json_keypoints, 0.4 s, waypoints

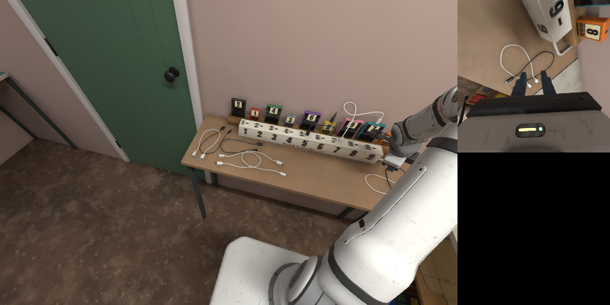R 574 -298 113, 24 -40 -89, 81 -43 41, 29. Base. Camera -4 172 705, 59 19 -78, 30 -95 0
{"arm": {"points": [545.9, -250.7, 219.0, 554.2, -287.9, 102.5, 594.0, -308.8, 122.5]}, "base": [0.0, 0.0, 0.000]}

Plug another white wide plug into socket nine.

{"arm": {"points": [563.8, -323.5, 176.9, 540.3, -383.5, 72.8, 588.2, -392.6, 78.7]}, "base": [-0.1, 0.0, 0.000]}
